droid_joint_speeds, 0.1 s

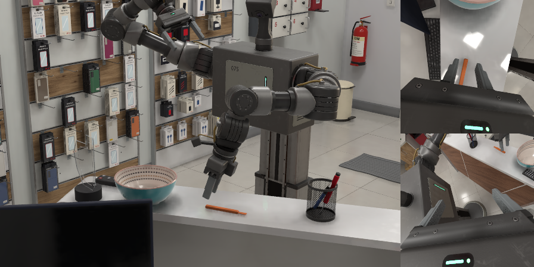R joints 118 47 -49 125 -65 48 -45, 317 -124 1491, -2 74 -68, 97 -15 -19, 110. L joints 99 36 -93 76 -78 15 -118, 631 269 1153, 10 -29 -95, -94 -34 0, 39. Torso joints 873. Camera 1859 1368 1875, -70 -64 -32, -68 73 0

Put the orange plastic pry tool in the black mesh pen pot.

[-0.01, -0.02, 0.00, 0.03, 0.01, -0.03, 0.03, 0.00, -0.02, 0.02, -0.31, 0.04, 0.33, 0.06, 0.04, 0.65, 0.009]
